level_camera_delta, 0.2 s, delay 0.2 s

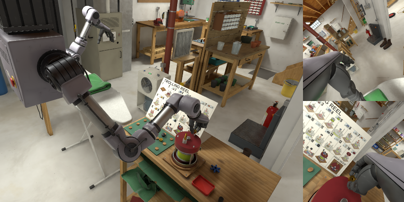R 268 633 805, 3 100 -1, 73 -1 69, 15, tips 15 30 124, 22 59 125, 5 60 126, -12 43 55, -28 40 51. L -309 390 1479, 0 100 0, -73 0 -68, 96, tips 15 12 123, 26 -105 124, 5 -106 125, -16 -106 122, -40 -102 103. Base. Camera 805, 4 51 86, 100 -7 0

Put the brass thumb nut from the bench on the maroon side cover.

R501511500499500499486t502521493i499491497m500487494r500499501l500500500 L500500500t500500500 B500500500
